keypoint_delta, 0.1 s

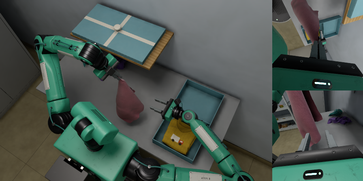R 9 1188 601, -84 20 50, 52 0 86, 45. L -158 946 629, 44 90 3, 70 -36 62, 2. Base. Camera 1452, -7 86 50, 100 8 0

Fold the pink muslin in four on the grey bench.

L500500500497502497503498503 B500500500
